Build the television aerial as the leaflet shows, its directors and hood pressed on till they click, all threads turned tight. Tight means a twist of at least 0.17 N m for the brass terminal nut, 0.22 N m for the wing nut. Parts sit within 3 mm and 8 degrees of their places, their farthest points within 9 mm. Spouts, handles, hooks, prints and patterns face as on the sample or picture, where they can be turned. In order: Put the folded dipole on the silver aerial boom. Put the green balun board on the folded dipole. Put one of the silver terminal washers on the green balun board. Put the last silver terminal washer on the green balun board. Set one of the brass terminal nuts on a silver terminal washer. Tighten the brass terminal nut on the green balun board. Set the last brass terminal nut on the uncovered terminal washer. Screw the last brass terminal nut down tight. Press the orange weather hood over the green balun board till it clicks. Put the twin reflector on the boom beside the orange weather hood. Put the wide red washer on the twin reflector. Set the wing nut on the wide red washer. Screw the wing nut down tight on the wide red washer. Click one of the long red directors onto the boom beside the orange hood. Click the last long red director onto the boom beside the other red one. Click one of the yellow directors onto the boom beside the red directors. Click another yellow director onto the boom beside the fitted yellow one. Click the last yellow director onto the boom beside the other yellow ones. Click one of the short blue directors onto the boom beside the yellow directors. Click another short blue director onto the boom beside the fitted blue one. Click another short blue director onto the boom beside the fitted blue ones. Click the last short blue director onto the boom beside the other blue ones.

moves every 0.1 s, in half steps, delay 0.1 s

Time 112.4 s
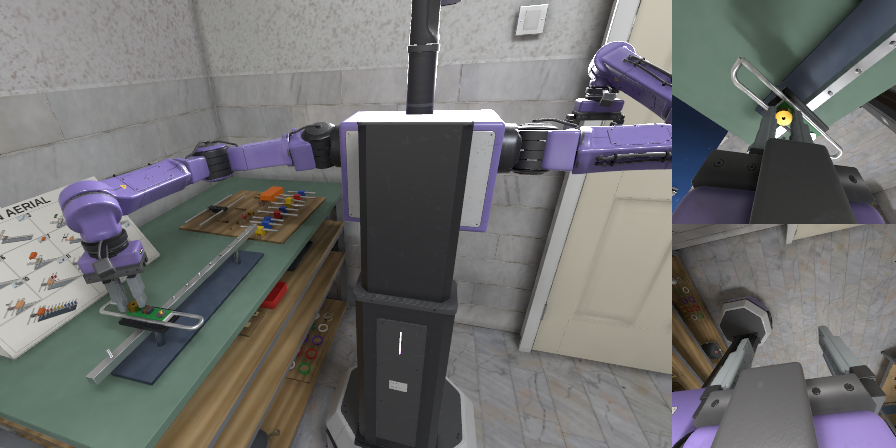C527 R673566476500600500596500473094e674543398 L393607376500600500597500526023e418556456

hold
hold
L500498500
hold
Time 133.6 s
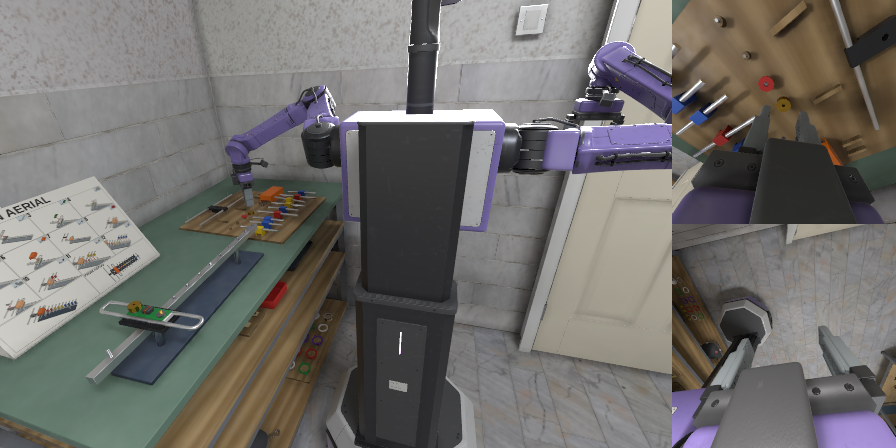C527 R673566476500600500596500473094e674543398 L409621539500600500456500590039e485531533

L500540500
L500538500e491526505
L500532500
L500524500
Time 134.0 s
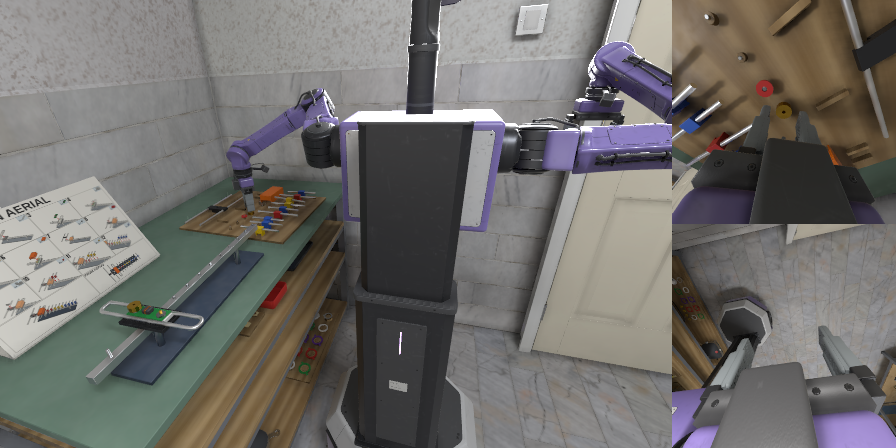C527 R673566476500600500596500473094e674543398 L409627539500600500456500590039e484534533

L500514500
L500508500
hold
hold
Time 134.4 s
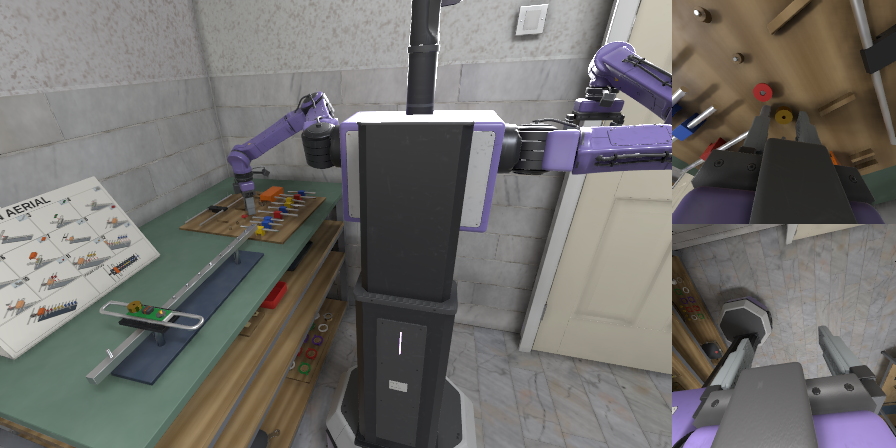C527 R673566476500600500596500473094e674543398 L409630539500600500456500590039e484536533

hold
L500500500498500499461
hold
hold
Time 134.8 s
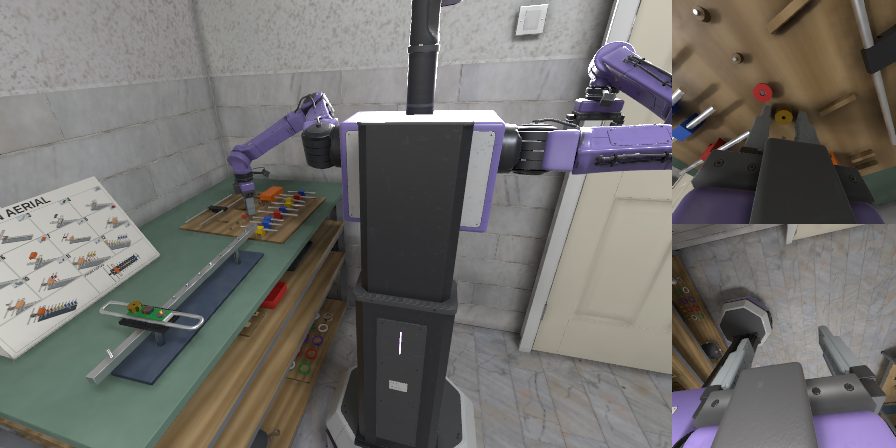C527 R673566476500600500596500473094e674543398 L409630539500600500456500590024e483536534

hold
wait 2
L499482497
L500464491500498500500
L499444462500496500500e514464493
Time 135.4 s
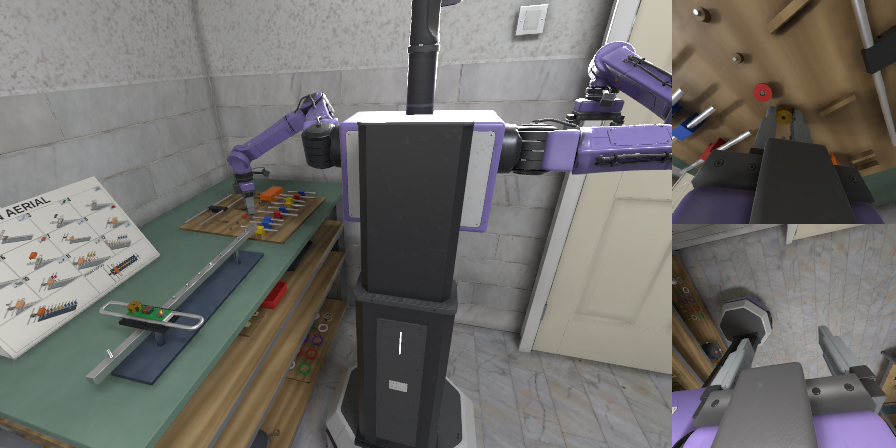C527 R673566476500600500596500473094e674543398 L409630539500600499456501590023e483536534

L500432428500490500500e511456490
L499430385500476500500e506452487
L499432355500460500500e496450485
L499440333500444500500e483456484
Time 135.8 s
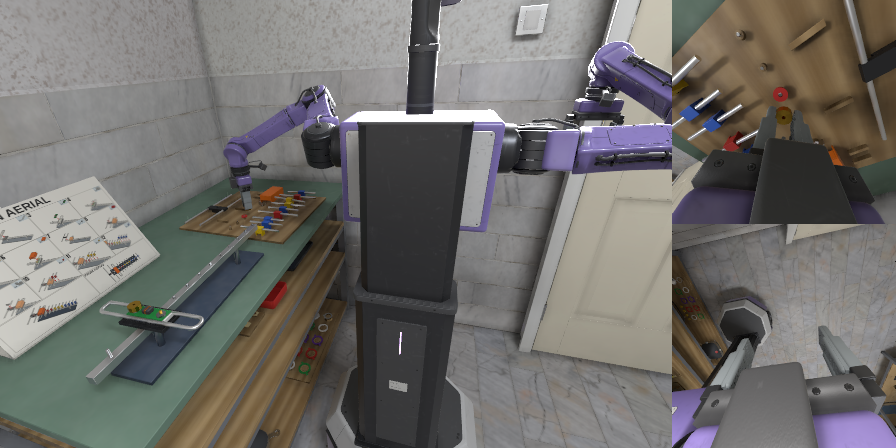C527 R673566476500600500596500473094e674543398 L409620530500600500452500588023e485530532

L499446322500434500500e470464484
L499454317500426500500e455468482
L500460316500420500500e440476482
L500464314498416499500e425480477
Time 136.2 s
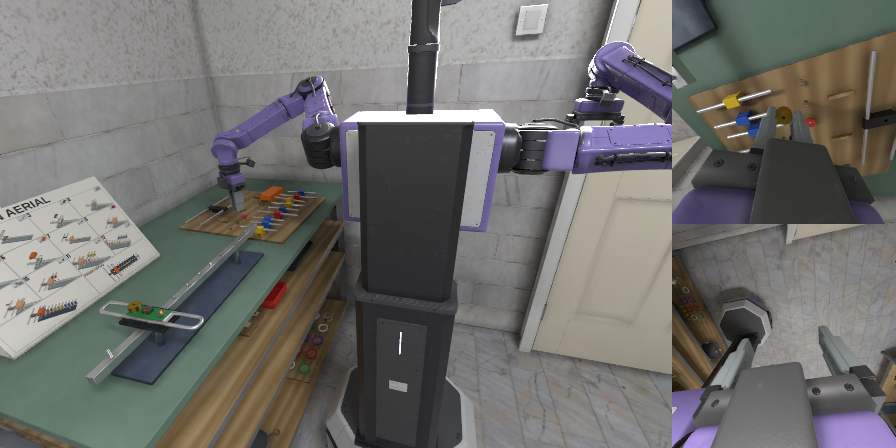C527 R673566476500600500596500473094e674543398 L409611504499600501427499569023e482523530

L500468314498412499500e409490472
L499470311498408499500e397496467
L499474311498404499500e384502456
L499476311498402499500e374508443
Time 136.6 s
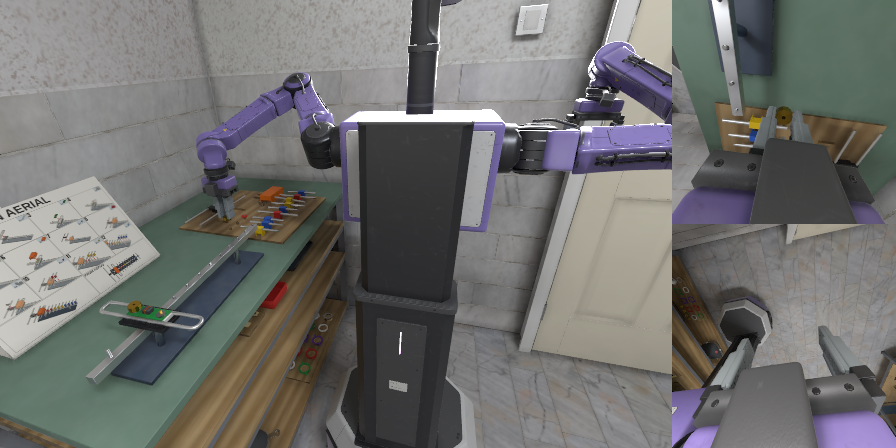C527 R673566476500600500596500473094e674543398 L409606476500600501405500530023e469520525

L499478311498402499500e369514430
L498480308497402501500e367522416
L498482308497402501500e367530401
L498486308497404501500e370544389
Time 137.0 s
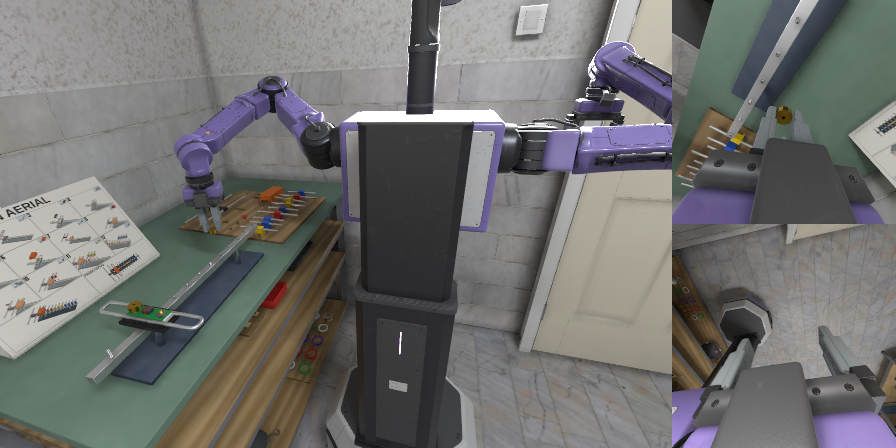C527 R673566476500600500596500473094e674543398 L409603447500600501402500478023e449522516

L498488308498406499500e376558376
L498492308498410499500e384584367
L498496308498416499500e395620354
L500500309498422499500e412646344
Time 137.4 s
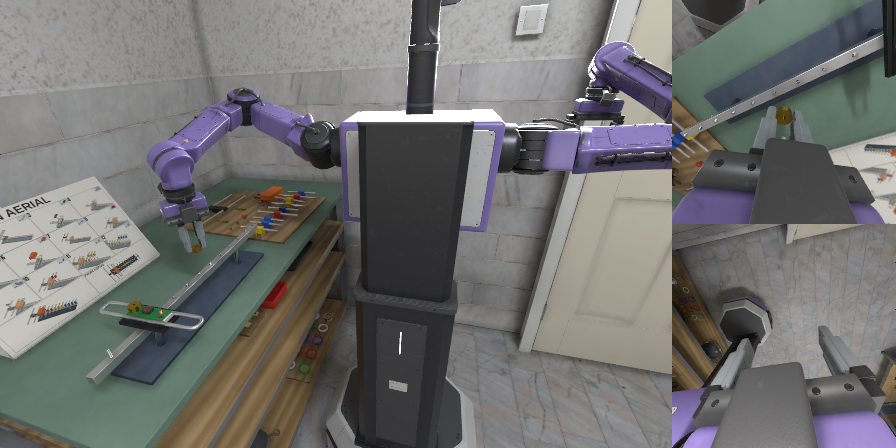C527 R673566476500600500596500473094e674543398 L408600418500600501425500434023e430529497

Re498500499 L499504311497428501500e437648333
L501508323497438501500e461620333
L502512341497448501500e483584343
Re498496499 L503514372499460502500
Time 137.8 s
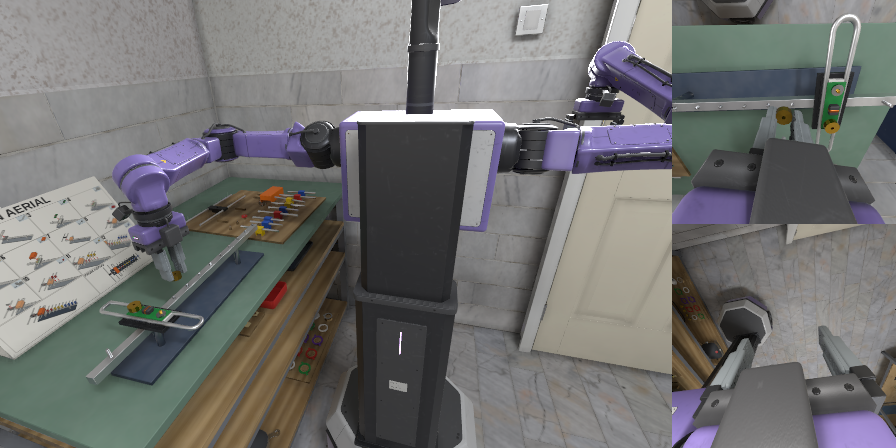C527 R672565476500600500596500473094e674543398 L408601390500600500457500410023e418551473

L501510406499472502500
L499508445499484502500
L497504472
hold
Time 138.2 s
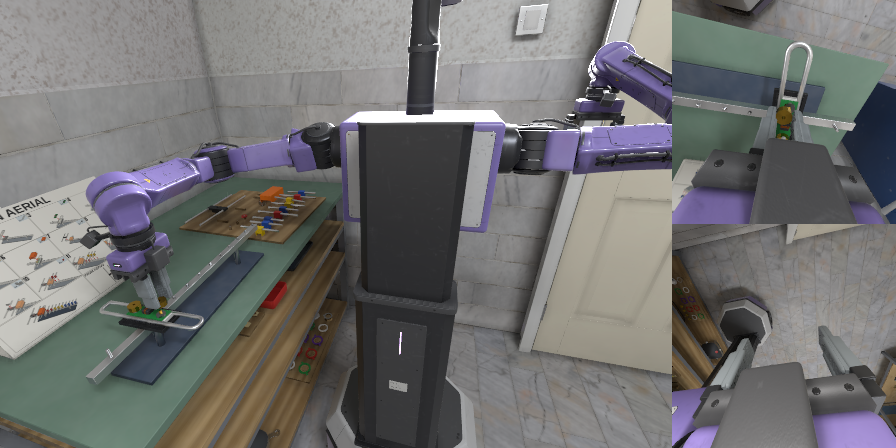C527 R673566475500600500596500473094e674543398 L409603373500600500474500404023e418557456

hold
hold
hold
hold
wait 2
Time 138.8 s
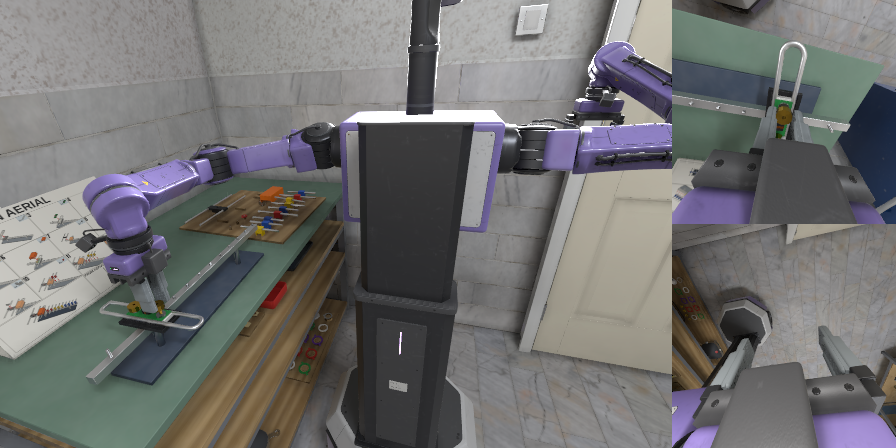C527 R673566476500600500596500473094e674542398 L408603372500600500475500403023e418558455

L502502501
L502504501
L502508501
L500510500
L500512500
